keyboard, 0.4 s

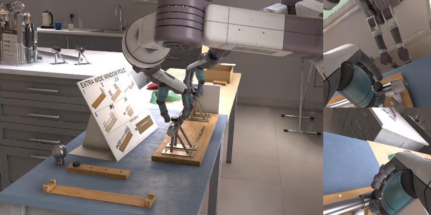R 160 390 1776, -2 100 6, -57 -6 82, 27, tips 21 34 153, 34 80 154, 9 81 155. L 57 390 1350, 6 100 -1, -100 6 4, 26, tips 22 -35 153, 34 -81 154, 9 -81 154. Base. Camera 533, 1 26 97, 100 -3 0

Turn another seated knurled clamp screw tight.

R> d2 q35 thumb 0 1 0 index 0 1 0 L> s1 q44 index -1 -1 0
